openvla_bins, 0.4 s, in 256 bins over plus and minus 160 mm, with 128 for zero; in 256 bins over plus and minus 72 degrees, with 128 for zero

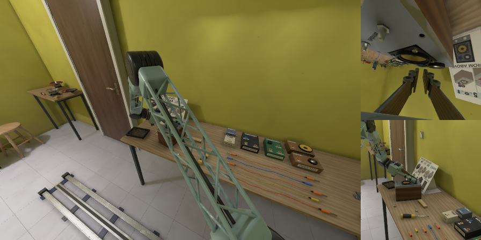R -18 2 1011, 90 18 40, -25 -53 81, 16. Base. Head -24 32. Camera 722, 0 -84 -54

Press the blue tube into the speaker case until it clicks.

128 128 128 126 124 135 24 128 128 128 128 128
